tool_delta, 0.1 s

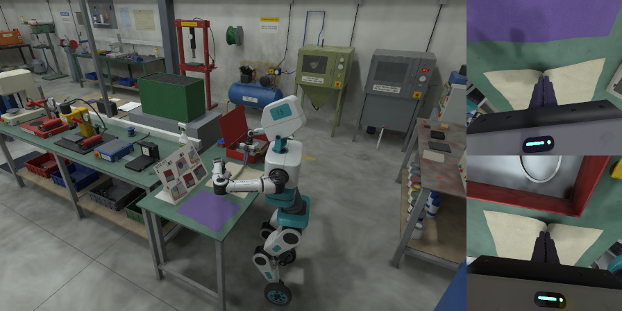R 92 1177 1901, -16 94 -30, 89 0 -47, 3. L -62 1179 1606, 16 94 30, -89 0 46, 3. Base. Camera 1219, 0 50 87, 100 0 0

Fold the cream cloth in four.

R498503494500500500497 L498497494500500500497 B500500500
